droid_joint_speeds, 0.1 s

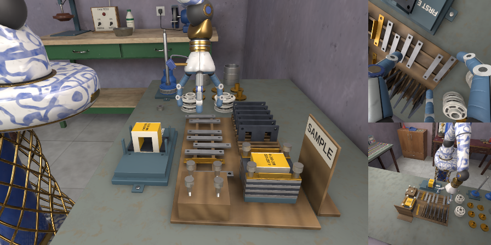R joints -10 46 8 99 -30 44 -52, 523 72 71, 0 -25 -97, -2 97 -25, 121, tips 0 -69 147, 59 34 147, -59 34 147. Torso joints 576. Base. Camera 541 -579 355, -9 88 -47, 100 8 -3

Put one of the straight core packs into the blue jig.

[-0.02, 0.07, -0.02, -0.02, -0.02, -0.05, 0.02, 0.14, 0.000, 0.000, 0.000, 0.000, 0.000, 0.000, 0.000, 0.000, 0.000, -0.001, 0.000, 0.000, 0.00]
